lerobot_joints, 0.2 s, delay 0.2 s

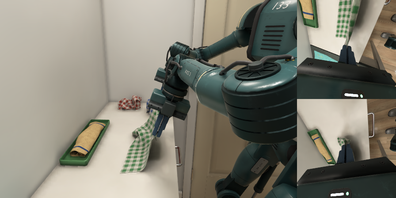R joints 54 37 -66 119 46 -97 160, 438 -130 939, 33 -1 -94, -94 1 -33, 2. L joints 66 39 -84 118 50 -86 -12, 434 122 920, 34 1 -94, -94 1 -34, 2. Torso joints 447. Base. Camera 397 663 1208, 11 -94 -32, -99 -12 0
{"right_j1.pos": 53.6, "right_j2.pos": 37.3, "right_j3.pos": -66.2, "right_j4.pos": 118.7, "right_j5.pos": 45.9, "right_j6.pos": -97.0, "right_j7.pos": 159.7, "right_grip.pos": 2, "left_j1.pos": 66.4, "left_j2.pos": 39.3, "left_j3.pos": -84.4, "left_j4.pos": 117.9, "left_j5.pos": 50.3, "left_j6.pos": -86.3, "left_j7.pos": -12.1, "left_grip.pos": 2, "t1.pos": 447.3, "forward.pos": 0.0, "left.pos": 0.0, "turn_left.pos": 0.0}

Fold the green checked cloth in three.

{"right_j1.pos": 54.0, "right_j2.pos": 37.4, "right_j3.pos": -65.9, "right_j4.pos": 119.4, "right_j5.pos": 46.0, "right_j6.pos": -97.9, "right_j7.pos": 160.1, "right_grip.pos": 1, "left_j1.pos": 66.8, "left_j2.pos": 39.5, "left_j3.pos": -84.1, "left_j4.pos": 118.8, "left_j5.pos": 50.6, "left_j6.pos": -87.1, "left_j7.pos": -11.7, "left_grip.pos": 0, "t1.pos": 447.3, "forward.pos": 0.0, "left.pos": 0.0, "turn_left.pos": 0.0}
